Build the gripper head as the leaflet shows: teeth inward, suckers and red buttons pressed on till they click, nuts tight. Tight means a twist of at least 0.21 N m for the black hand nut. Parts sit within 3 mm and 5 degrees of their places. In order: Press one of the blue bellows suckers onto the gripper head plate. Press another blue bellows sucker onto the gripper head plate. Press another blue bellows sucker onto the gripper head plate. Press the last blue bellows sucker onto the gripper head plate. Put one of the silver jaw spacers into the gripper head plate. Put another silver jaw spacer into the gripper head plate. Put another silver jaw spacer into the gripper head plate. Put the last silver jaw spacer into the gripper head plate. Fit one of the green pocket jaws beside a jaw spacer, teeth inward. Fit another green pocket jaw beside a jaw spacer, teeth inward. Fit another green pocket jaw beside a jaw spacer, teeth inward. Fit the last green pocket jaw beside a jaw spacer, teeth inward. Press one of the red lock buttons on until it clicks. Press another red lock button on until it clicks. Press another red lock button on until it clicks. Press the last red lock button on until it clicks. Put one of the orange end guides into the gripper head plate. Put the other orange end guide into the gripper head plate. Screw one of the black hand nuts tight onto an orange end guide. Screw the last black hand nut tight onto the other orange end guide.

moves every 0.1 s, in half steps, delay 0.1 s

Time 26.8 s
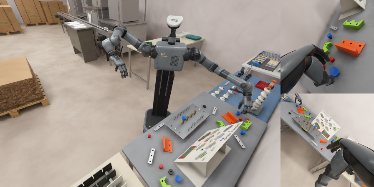C538 R468626474500600500572500431096t517487622i529606623m506607625r482607621e461574575 L738713464500600501510499599048t517486624i526421625m506421625r487460567e692652558

L500532502
L500526500
L500518500
L500510500
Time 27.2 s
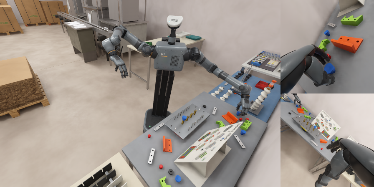C538 R468626474500600500572500431096t517487622i529606623m506607625r482607621e461574575 L738718464500600501510499599048t517486624i526421625m506421625r487460567e691654557

hold
hold
hold
Lt500495500i500505500m500505500
hold
